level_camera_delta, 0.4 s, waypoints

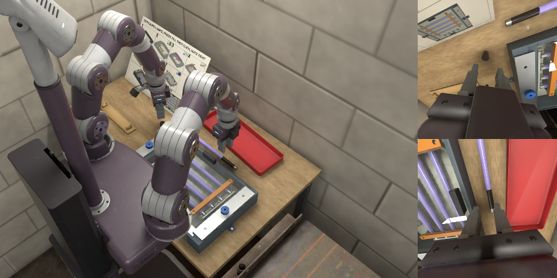R 53 1142 970, -1 100 -1, 72 1 69, 30. L -201 1142 1149, -1 100 0, 24 0 -97, 39. Base. Camera 1241, -1 75 66, 100 1 0

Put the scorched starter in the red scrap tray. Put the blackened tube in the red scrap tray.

R497498496500500500500 L497498496500500500500 B522503500
